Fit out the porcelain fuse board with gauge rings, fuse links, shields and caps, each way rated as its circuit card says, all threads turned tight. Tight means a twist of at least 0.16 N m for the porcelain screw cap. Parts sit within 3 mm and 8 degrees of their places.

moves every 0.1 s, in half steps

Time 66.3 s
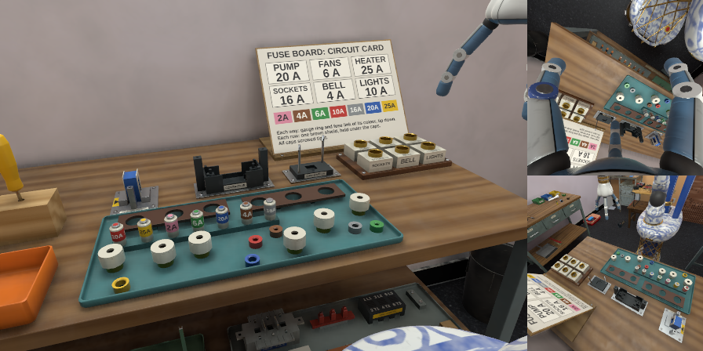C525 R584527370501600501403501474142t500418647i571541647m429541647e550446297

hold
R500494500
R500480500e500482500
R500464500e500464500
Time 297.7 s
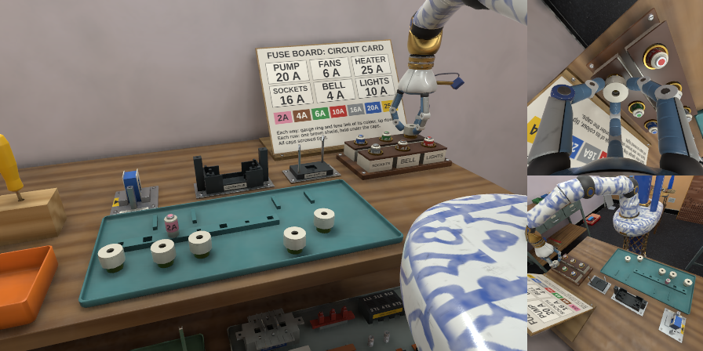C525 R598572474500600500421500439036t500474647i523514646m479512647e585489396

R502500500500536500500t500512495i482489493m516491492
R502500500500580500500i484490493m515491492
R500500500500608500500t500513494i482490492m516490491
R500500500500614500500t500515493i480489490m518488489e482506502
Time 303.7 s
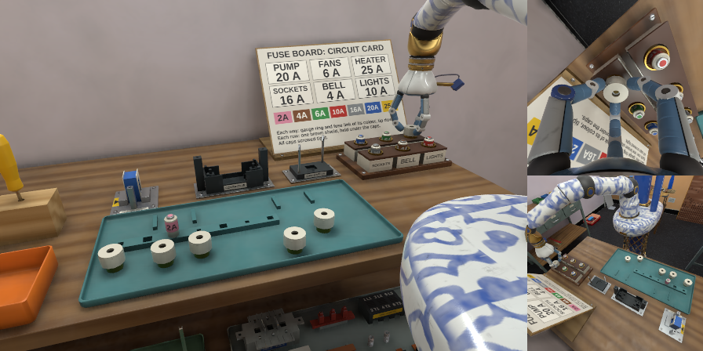C525 R598573474500600500420500440036t500474647i524514647m478513646e585489396

R500500500500564500500t500514494i480488491m517491492
R500500500498594500500t500512495i484492493m513492494
R500500498498606500500t500513495i482491492m514490493e484508504
R500500498498606500500t500515493i479490489m517489490
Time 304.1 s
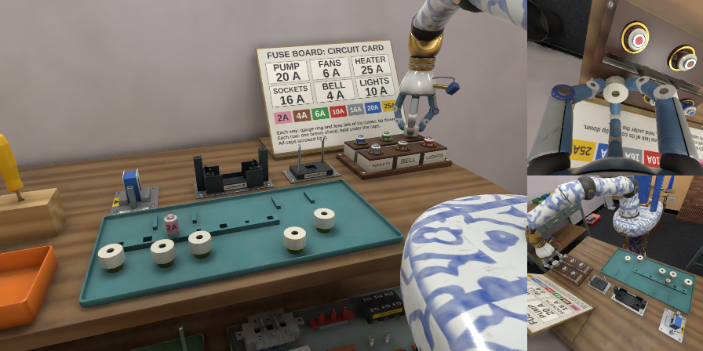C525 R598573474500600500400500492032t500476646i522512646m480512646e584490396

R500500498500608498500t500518492i477488488m520487489
R500500500500606500500t500520490i475486485m523486486
R498500500498606500500t500522489i472485483m526485484
R498500500498606500500t500523488i471484482m527484482
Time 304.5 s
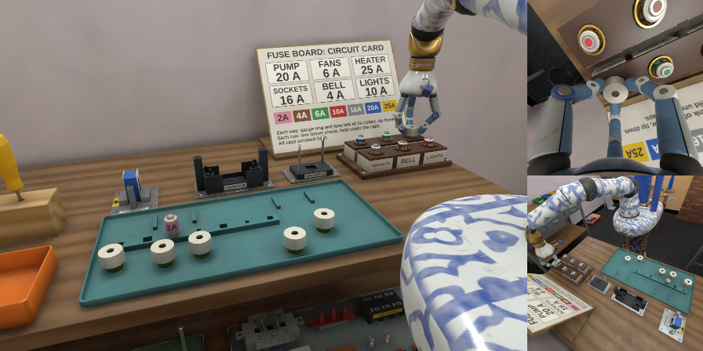C525 R599573474500600500423500564031t500476646i521512646m480511646e581491397

R498500500498606500500m526484483
R498500498500608500500
R498500500500608500500
R498500500498608500500e485512499
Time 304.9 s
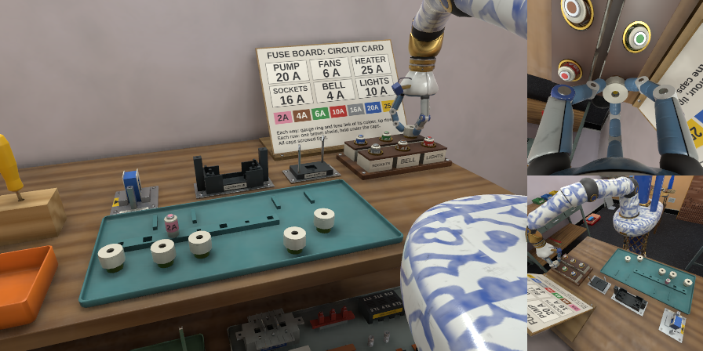C525 R599573474500600500499500600031t500476646i521512646m480511645e579491397

R498500500498606500500
R498500500498606500500
R498500500500606500500
R498500500500606498500
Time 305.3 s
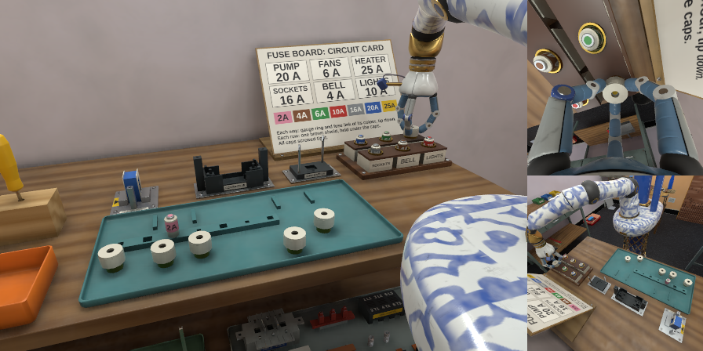C525 R599573474500600500569500572031t500476646i521512646m480511645e577493397

R498500500498606498500
R498500502498606500500
R498500502500608500500
R498502502500608500500
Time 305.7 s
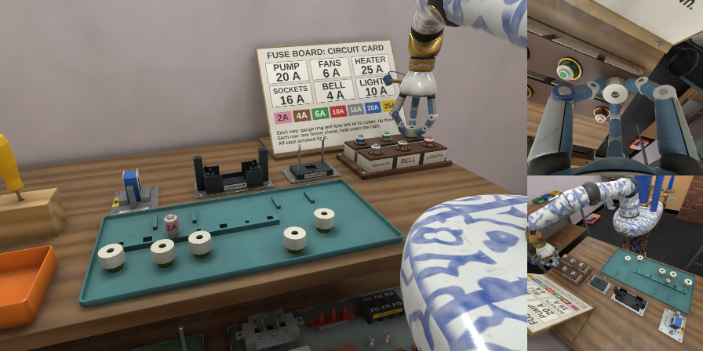C525 R598573474500600500600500504031t500477646i521512646m480511645e576494397

R500502502500608500500m527483483
R500500502498606500500e492512500
R500502502498606500500
R500502502500602498500i471486483m525481483
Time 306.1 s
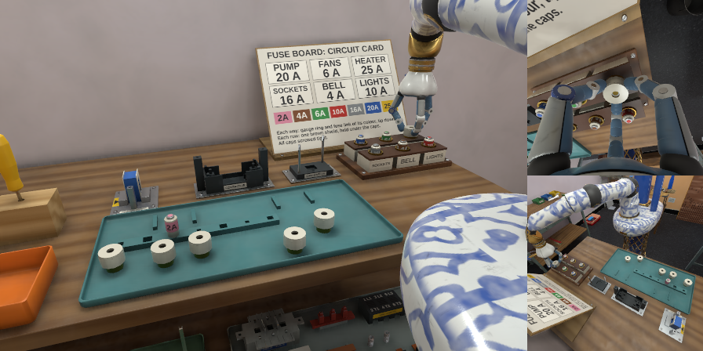C525 R598573474500600500581500441031t500477645i522510646m482514645e575496397

R500500502500594498500
R500502502500568500500i468490483m522477483
R502500502500536500500i466493482m520474483
R504500501500512500500i464496482m517471483
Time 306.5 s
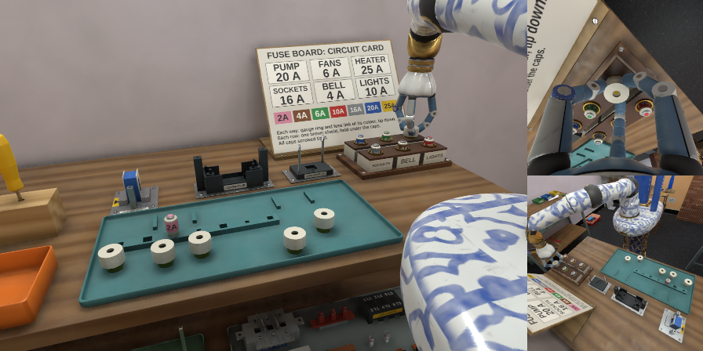C525 R598573474500600500544500410031t500478645i525505645m487518645e573496397

Ri463498482m515470483
Ri463499482m515468482
Rt500511495i480499493m512485492
R504498501t500501500i500499500m501500500
Rt500499500i501500500m499500500
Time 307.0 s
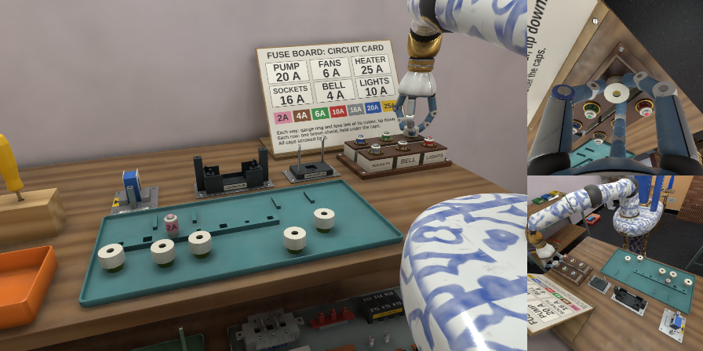C525 R598573474500600500544500410033t500477645i526505646m486520645e573496397

Rt500498500i501501500m498500500
Rt500498500i501501500m498499500
Rt500498500i502502500m498500500
Rt500497499i502502500m498500499
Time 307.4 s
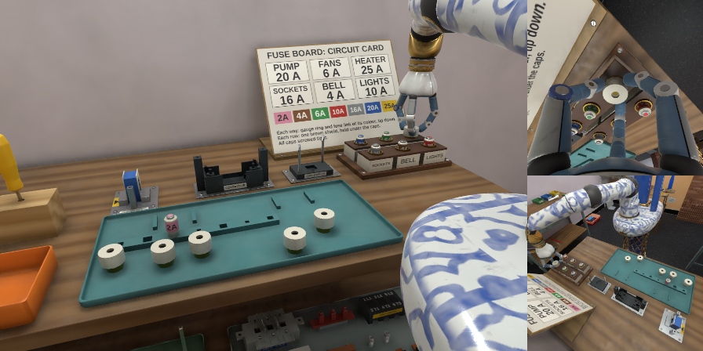C525 R598573474500600500543500410037t500474646i527506646m484520645e574496397

Ri502501500m498500499
R500484498500496500500t500500499
R498462498500488500500i501501500
R489448486500470500500t500498501i500505500m494499501
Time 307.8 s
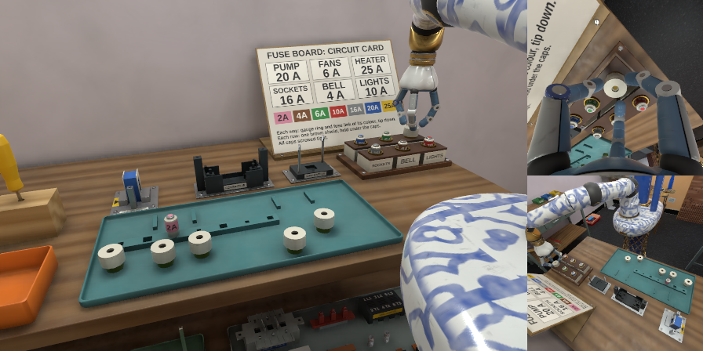C525 R598568474500600500548500413040t500473645i529507646m482520645e574494397

R475444471500448500500t500497502i499507501m493497502
R455456447500438500500t500496502i499507501m492497502e430428464
R439470428500438500500m495497501e415424450
R429486413498438500500e415424439
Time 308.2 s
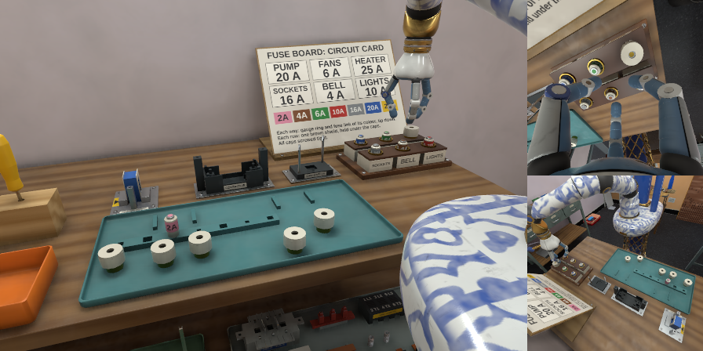C525 R588560462500600501580501440046t500469647i528515647m474517646e561480390

R428496410498436500500t500499500i500501500m498499500
R426500408498436500500i500501500
R426502408498436500500
R426500408498436498500
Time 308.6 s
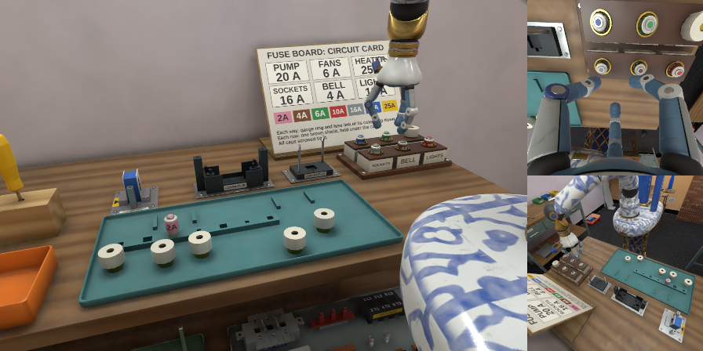C525 R575560446500600501597501477047t500468647i528515647m472516646e548464376

R426500410498436498500
R426500410498436500500
R428500410498436500500e482452428
R428500410498438500500e484458428
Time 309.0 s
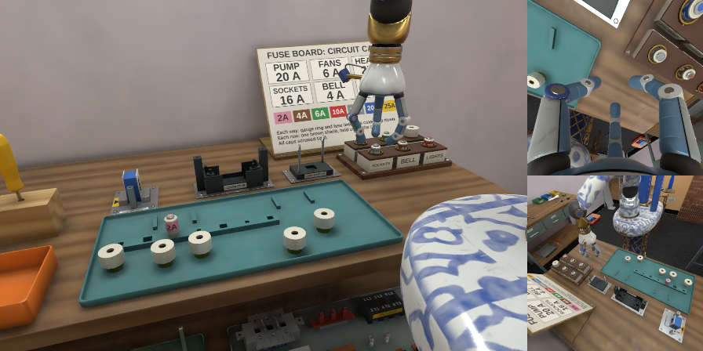C525 R558560425500600501596500528048t500468647i528516647m472516646e543453360

R428500410500442500500
R429500411500446500500
R431502411498452500500
R429506411498452500500
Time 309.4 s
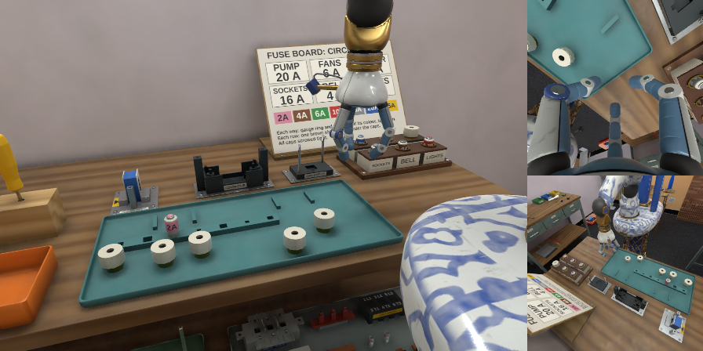C525 R543560407500600501579500561048t500468647i528516647m472516646e542445346

R429510411498448500500
R434516416498440500500
R443522427498436500500
R454526443500436500500
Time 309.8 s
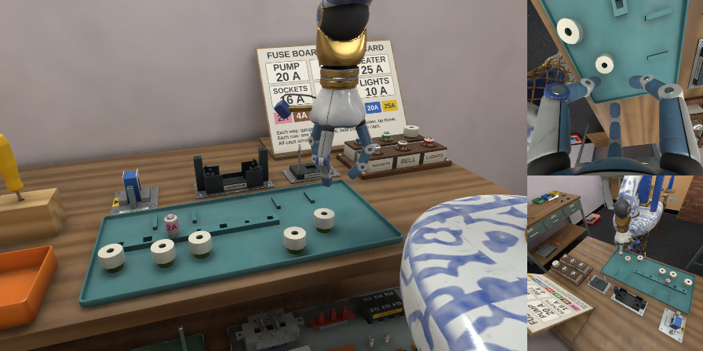C525 R530564390500600500546500589048t500468647i528516647m472516646e542441337

R468530460500436500500
R483530477498450502500
R492526492498466502500
R498518498500482502500
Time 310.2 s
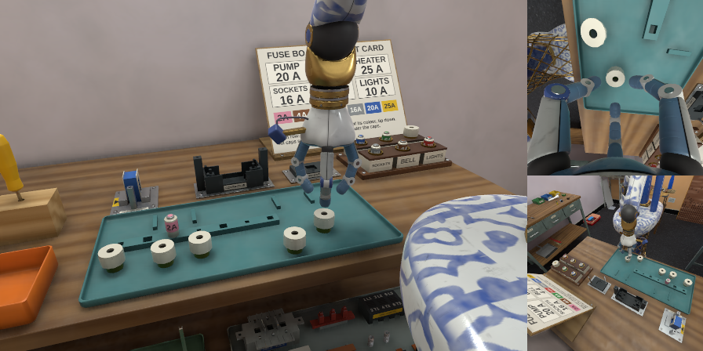C525 R526570386500600500515500599048t500468647i528516647m472516646e541442339

R500512500500494500500
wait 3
R500500500
hold
hold
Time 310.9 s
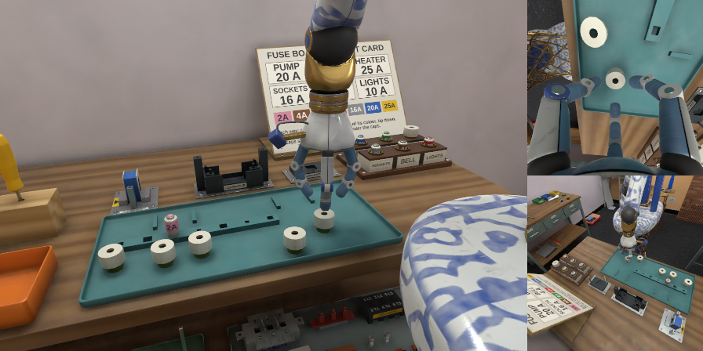C525 R526572386500600500514500599048t500468647i528516647m472516646e540443340

R500518500
R500534502
R500540502
R498536500t500503500i497499500m502499500
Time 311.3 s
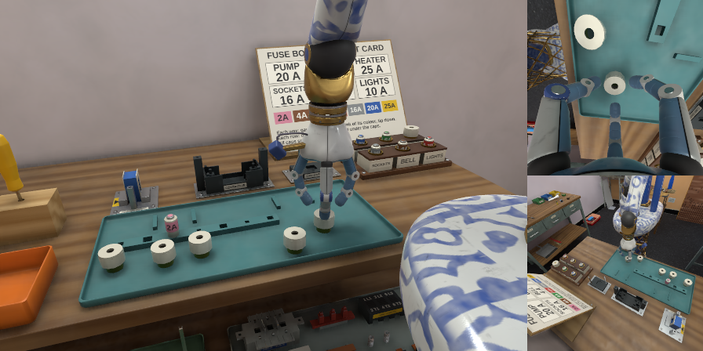C525 R526577386501600500514500599048t500468647i528516647m472516646e538446343

R500528500t500505500i495498500m504498500
R500518500
R500510500500500502500t500505500i496497500m504498500
Rt500505500i496497500m504498500
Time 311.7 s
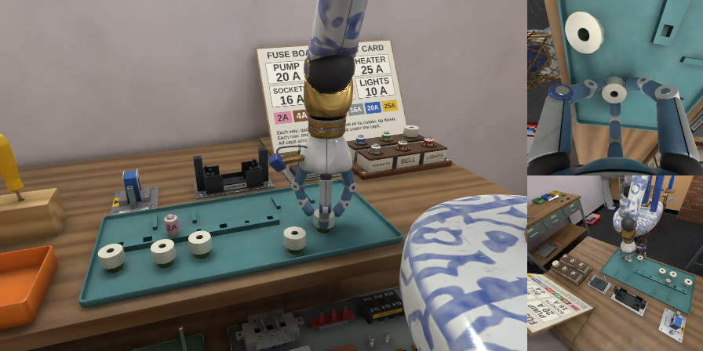C525 R526582386500600500514500599038t500473646i523514647m476514646e536448346

Rt500505500i496497500m504498500
Rt500499500i496498500m499500500
R500498500t500502499i498499499m501499499
R500494500t500509496i490494495m511493495
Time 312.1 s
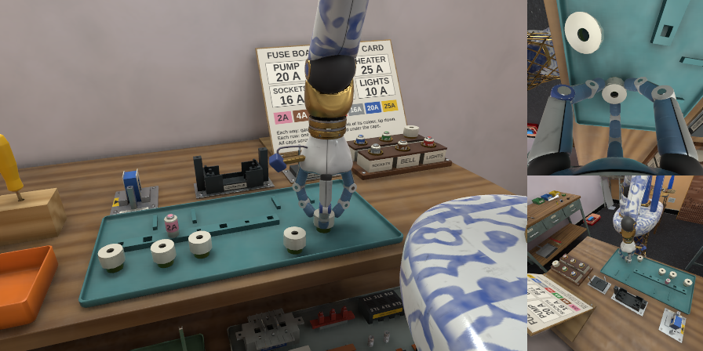C525 R526582386500600500514500599035t500475647i520512647m477514647e537448346

R502488500500498500500t500517493i482490490m520488490
R502472502500492500500t500515494i483490491m518489491
R503456503500480500500i484491492m517490492e515478474
R506442509500462500500
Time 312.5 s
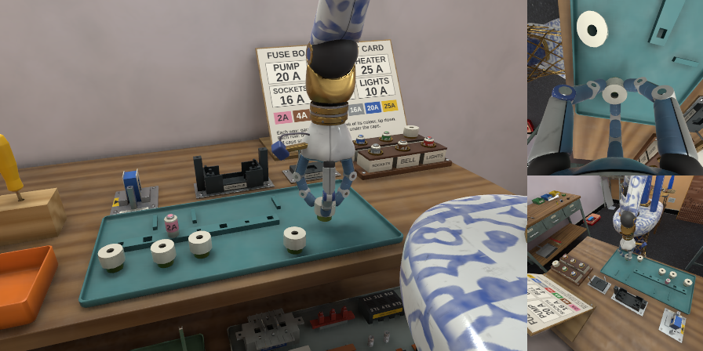C525 R526575387500600500504500600031t500477646i520511646m478513646e539445343

R512434518500446500500t500514494i483490491m518489491
R522434532500438500500t500516493i481489490m520487490
R528442543502434500500t500518492i478488488m522486488
R535452556502436500500t500519491i477487487m523485487
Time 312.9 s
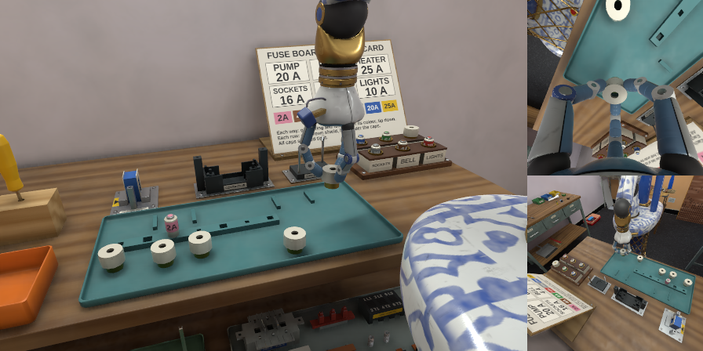C525 R531562394499600501459499591031t500477646i519511646m479513646e549439341

R542458568500436500500
R551468579500438498500
R556476586500440500500
R557484590502444500500
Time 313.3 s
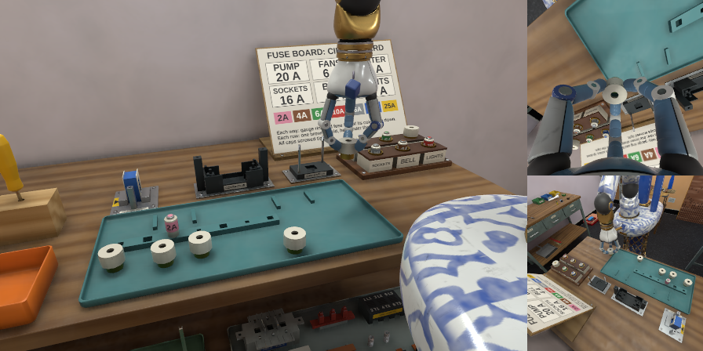C525 R542556410500600500424500565031t500477646i519511646m479513646e556439349

R560490591502446500500
R558496592502446500500
R560498593502444500500
R560500593502444500500
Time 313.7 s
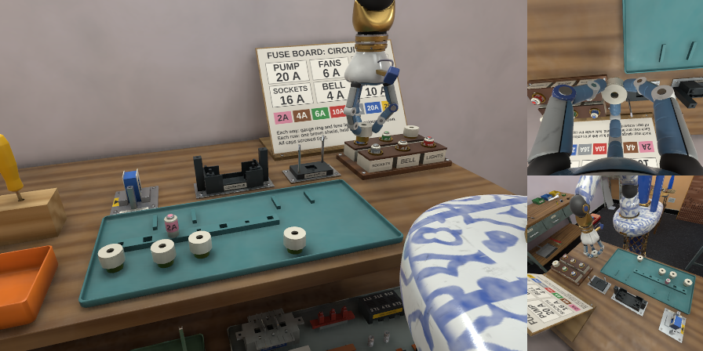C525 R555555429500600500405500530031t500477646i519511646m479513646e561444361

R560500591502446502500
R558500592502452502500
R560500593502458500500
R560504591502458500500
